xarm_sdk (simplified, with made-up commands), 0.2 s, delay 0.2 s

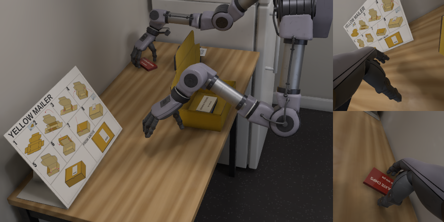R 662 -267 868, 0 0 -100, 73 69 0, 80, tips 15 1 124, 25 94 126, 5 98 125, -15 98 122, -38 92 108. L 438 370 964, 0 0 -100, -97 -25 0, 96, tips 15 12 123, 26 -106 124, 5 -106 126, -16 -107 122, -39 -101 104. Base. Camera 161 1460 1809, 19 -80 -57, -98 -19 -7
right.set_servo_cartesian([661.8, -266.7, 868.2, -179.8, -0.2, 133.5])
right.set_gripper_position(710)
right.move_thumb(15.1, 0.6, 124.2)
right.move_index(24.8, 93.9, 125.5)
right.move_middle(5.0, 97.6, 125.3)
right.move_ring(-15.3, 97.6, 121.8)
right.move_little(-37.6, 92.1, 107.9)
left.set_servo_cartesian([438.2, 370.4, 963.6, 179.9, -0.2, -75.2])
left.set_gripper_position(850)
left.move_thumb(14.8, 12.2, 122.9)
left.move_index(25.9, -105.5, 124.4)
left.move_middle(5.0, -105.9, 125.5)
left.move_ring(-16.1, -106.7, 121.9)
left.move_little(-39.5, -101.0, 103.7)
base.move(0.0, 0.0, 0.0)

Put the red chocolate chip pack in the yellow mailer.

right.set_servo_cartesian([661.2, -265.7, 862.8, -179.9, -0.1, 133.5])
right.set_gripper_position(570)
right.move_thumb(15.1, 9.9, 124.2)
right.move_index(24.6, 86.3, 125.5)
right.move_middle(5.0, 91.4, 125.2)
right.move_ring(-15.0, 89.4, 121.7)
right.move_little(-36.1, 86.7, 109.5)
left.set_servo_cartesian([438.0, 370.6, 963.5, 179.9, -0.1, -75.2])
left.move_thumb(14.8, 12.5, 123.6)
left.move_index(26.4, -105.6, 124.5)
left.move_middle(5.0, -105.3, 125.4)
left.move_ring(-16.6, -106.6, 122.0)
left.move_little(-39.8, -102.7, 103.5)
base.move(-0.2, 0.0, 0.0)
